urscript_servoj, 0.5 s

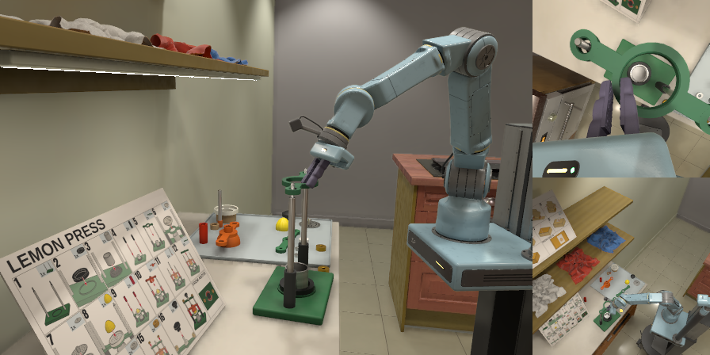R joints -59 28 -39 99 23 31 156, 585 293 290, 53 22 -82, 36 -93 -1, 10. Torso joints 595. Base. Camera 733 1178 495, -6 -97 -22, -100 6 1
servoj([-1.0224, 0.4800, -0.6798, 1.7202, 0.4011, 0.5342, 2.7145])
rq_move(220)
set_torso([0.595])
set_base([0.000, 0.000, 0.0000])

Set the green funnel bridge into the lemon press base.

servoj([-1.0102, 0.4885, -0.6598, 1.7446, 0.4318, 0.4920, 2.7041])
rq_move(230)
